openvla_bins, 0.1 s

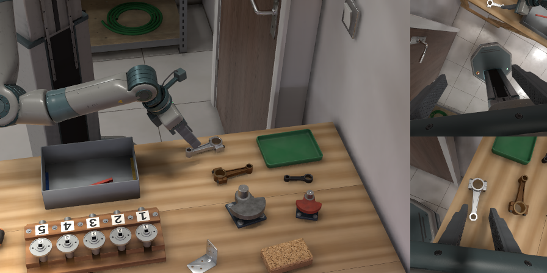R -38 2 1815, 43 49 76, 43 62 -65, 42. L -65 -566 1673, -2 72 69, -68 50 -54, 128. Camera 1334, 2 -72 -69

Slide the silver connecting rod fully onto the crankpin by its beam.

129 129 131 128 128 128 84 128 128 128 128 128 128 255
